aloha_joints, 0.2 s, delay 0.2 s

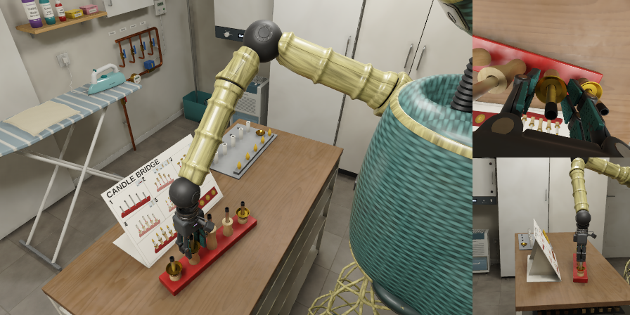R joints 111 -8 49 97 -68 -46 100, 604 230 110, 0 0 -100, 22 98 0, 48. Torso joints 804. Base. Camera 142 716 947, 42 -69 -60, -86 -51 -1
[1.941, -0.139, 0.847, 1.693, -1.180, -0.809, 1.754, 0.43, 0.804, 0.000, 0.000, 0.000]

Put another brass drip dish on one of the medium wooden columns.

[1.941, -0.138, 0.847, 1.693, -1.180, -0.809, 1.753, 0.55, 0.804, 0.000, 0.000, 0.000]
